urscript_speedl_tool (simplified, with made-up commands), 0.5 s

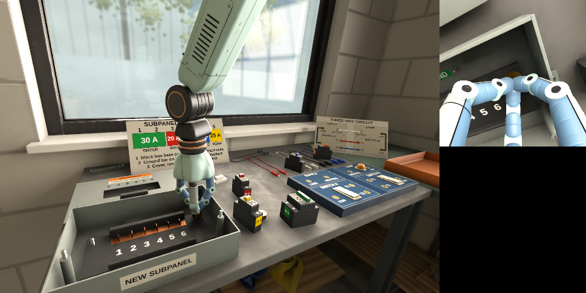R -44 290 420, 5 100 4, 89 -3 -46, 0, tips 0 -6 142, 6 3 143, -5 4 143. Base. Camera 330, 1 30 95, 100 -5 0

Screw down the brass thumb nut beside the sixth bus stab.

speedl(in_tool([0.002, 0.003, -0.034, -0.01, 0.01, -0.41]), a=5)
rq_move(255)
set_thumb([0.000, -0.023, 0.014])
set_index([0.029, 0.016, 0.020])
set_middle([-0.025, 0.015, 0.020])
set_base([0.000, 0.000, 0.000])
